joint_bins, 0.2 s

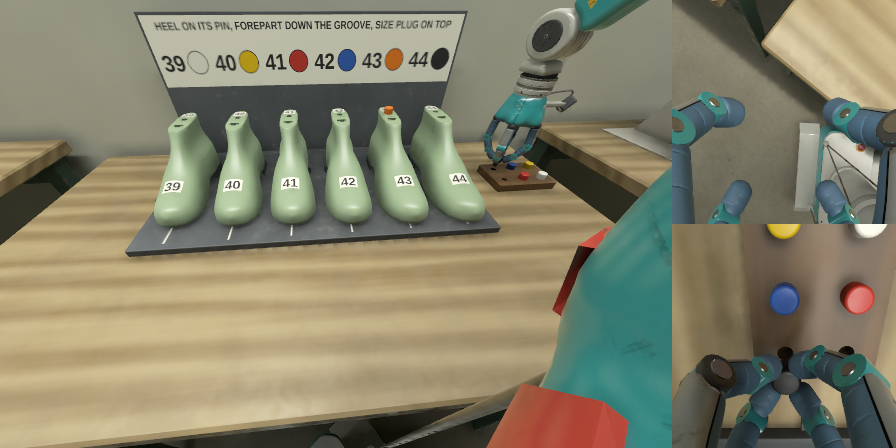R joints 48 98 -97 85 -68 42 68, 286 -658 50, 0 0 -100, -16 99 0, 12, tips 0 -11 123, 13 0 123, 0 14 123, -12 0 123. L joints 50 83 -48 135 -107 80 23, 385 325 224, 31 0 -95, 71 -66 23, 65, tips 0 39 123, 39 0 123, 0 -39 123, -39 0 123. Torso joints 510. Base. Head -40 43. Camera 139 -54 309, 56 -47 -68, -65 -76 0

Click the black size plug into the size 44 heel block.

141 143 136 141 121 149 134 0 128 128 128 128 128 128 128 128 128 128 128 128 128 128 128 128 128 128 128 132 128 128 128 128 128 128 128 128 128 128 128 128 128 128 128 128 128 128
